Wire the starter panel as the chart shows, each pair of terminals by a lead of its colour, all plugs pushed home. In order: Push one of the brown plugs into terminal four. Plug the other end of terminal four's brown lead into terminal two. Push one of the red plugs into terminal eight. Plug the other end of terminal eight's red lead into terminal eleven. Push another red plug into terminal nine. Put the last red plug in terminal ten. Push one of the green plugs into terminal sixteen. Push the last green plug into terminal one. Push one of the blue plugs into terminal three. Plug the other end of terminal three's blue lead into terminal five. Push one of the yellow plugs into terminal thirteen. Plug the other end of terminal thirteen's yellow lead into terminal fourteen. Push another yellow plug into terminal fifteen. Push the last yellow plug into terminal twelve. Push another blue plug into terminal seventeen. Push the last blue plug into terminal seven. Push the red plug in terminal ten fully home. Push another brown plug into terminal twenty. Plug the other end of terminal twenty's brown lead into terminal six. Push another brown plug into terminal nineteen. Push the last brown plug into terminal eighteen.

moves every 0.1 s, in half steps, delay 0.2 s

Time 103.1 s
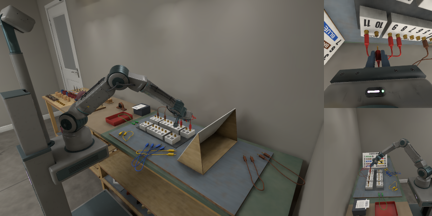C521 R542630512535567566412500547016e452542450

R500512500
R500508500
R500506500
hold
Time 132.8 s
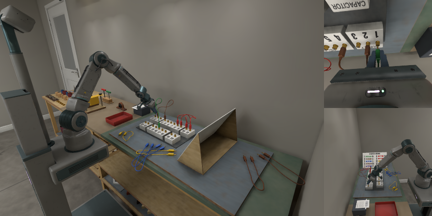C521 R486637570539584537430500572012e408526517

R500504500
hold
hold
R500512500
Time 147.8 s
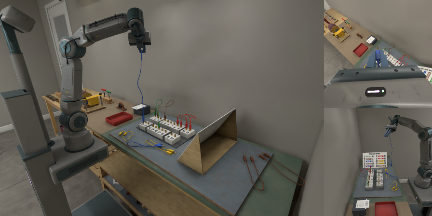C521 R475512506499564577600499502012e394506472

R445582550482466498500
R443584550481464495500
R447584551481464493500
R447584549483466492500
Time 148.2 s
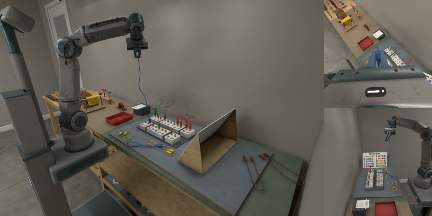C521 R464527516483573566597499526012e388505469

R448582547483466492500
R448580547483466492500
R449580551484466490500
R449576551487466487500
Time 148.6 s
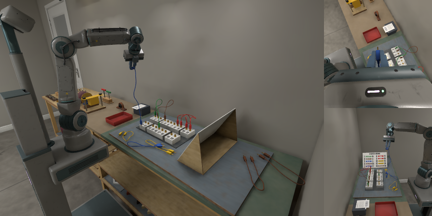C521 R452544526472581551587498550012e386504467

R448564553487466485500
R447554557488468483500
R446542563488468481500
R445532565491468479500
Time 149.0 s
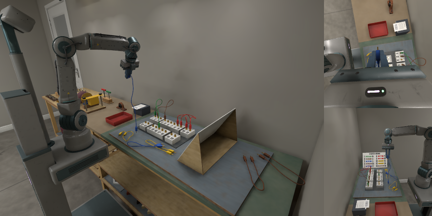C521 R441559538471589536572496570012e385504468

R445524567493470478500
R447522567495470476500
R454524563497470477500
R464530557497470477500
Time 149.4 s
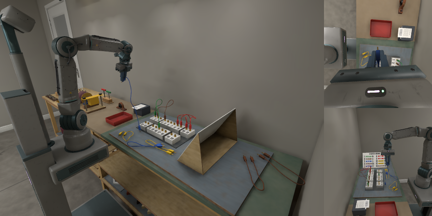C521 R429565552479595524552490584012e383504471

R475542543497468477500
R489552530499468477500
R505564515501468478500
R518574504501468478500
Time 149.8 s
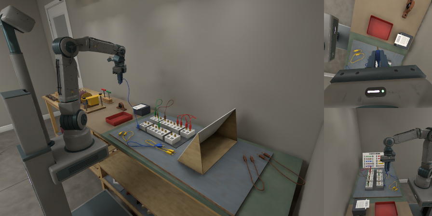C521 R424574562491598519529484594012e382505476

R528576496501468478500
R538574488503468478500
R549566483503468480500
R558554479501468480500
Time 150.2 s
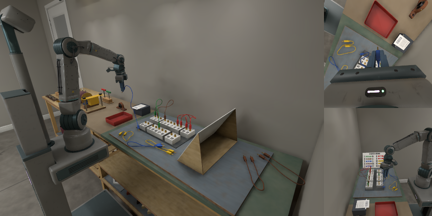C521 R429590562502598520503480598012e382505479

R568538475499468479500e504504519
R576526473501468480500
R581518470501466480500
R588512466501466480500
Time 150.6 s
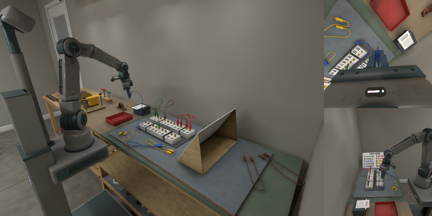C521 R443599557511597522477481595012e383506483

R590508466501466480500
R592508469501466480500
R592508469503466478500
R592508469505466479500
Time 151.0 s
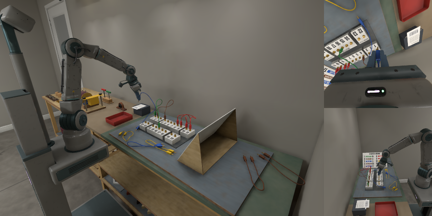C521 R462601550519594527451486586012e388507486

R589512474507466479500
R584518485507466481500
R575530504509466481500
R568540518509468480500
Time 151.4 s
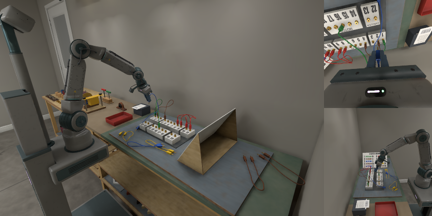C521 R481604545525590536430491571012e397509489

R556556540509468480500
R546570556509468481500
R531582551508476485500
R519584533506484491500e564538515
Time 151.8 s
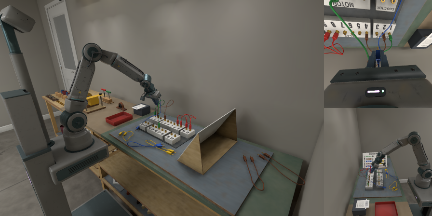C521 R494615552527584548415497552012e412516494

R505568515503492495500
R498552508
R498534501
R500522500
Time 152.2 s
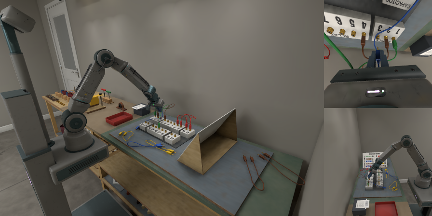C521 R496630557527581552411500546012e423522496

R500514500
R498508500
R500506500
hold
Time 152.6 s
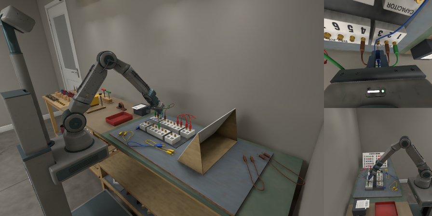C521 R496634557527581552411500546012e425524496

hold
hold
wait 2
R500504502493500504500
R498508501486500509500
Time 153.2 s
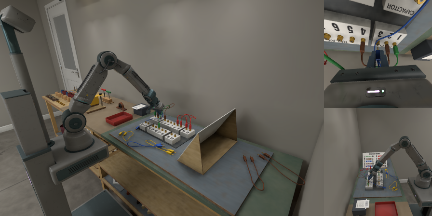C521 R496634557527581552411500546012e426524496

R498510501488500505500
R500510500
R501512496
R500512500
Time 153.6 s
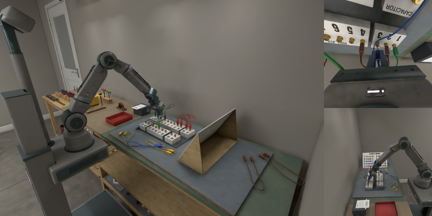C521 R496636557524585546411500546012e424526501

R500508500
R499506498498500501500
R499502498
hold
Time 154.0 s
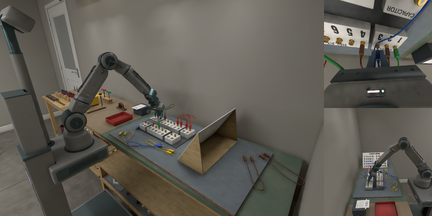C521 R496638557525585547411500546012e425526501

R499504498
R498512500
R500520500
R500526500
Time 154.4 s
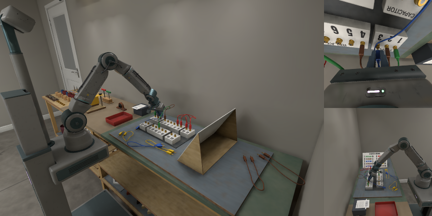C521 R496638557525585546411500546012e425526501

R500526500
R500526500
R500524500
hold
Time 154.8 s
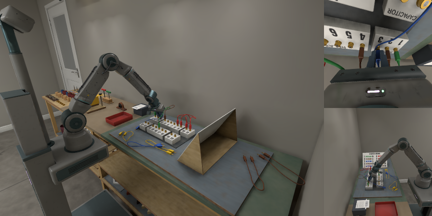C521 R496640557525585547411500546012e428528501

R500520500
R500508500
R500496500
R500492500
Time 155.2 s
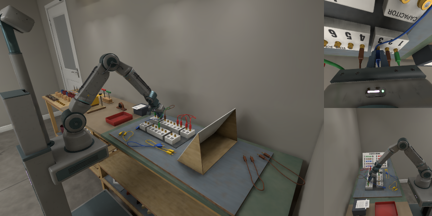C521 R496640557525585547411500546012e427528501

hold
hold
R500492500500500500510
R498492500500500500505
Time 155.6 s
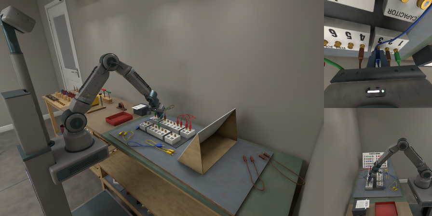C521 R496640557524586546411500546012e426528502

hold
hold
hold
hold
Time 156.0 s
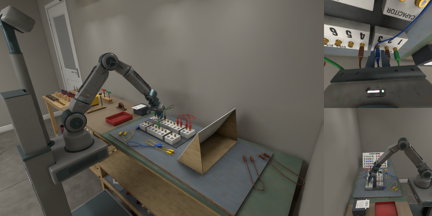C521 R496639557524586546411500546017e426527502

R491468486501502502500
R478438472501504504500
R459424464503510515500
R445434464504516526500
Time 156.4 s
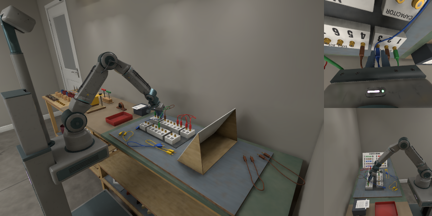C521 R494633554523586546412499548017e421523499

R439450465501520531500
R434462468497522530500
R430484473489522528500
R429506479479520526503
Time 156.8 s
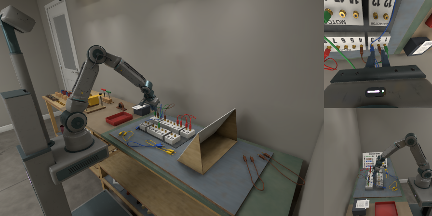C521 R482621547512589544421482559017e410515494

R434524484472516522500
R439536487467512517500e475508543
R446544487465510516500
R452544486467510517503
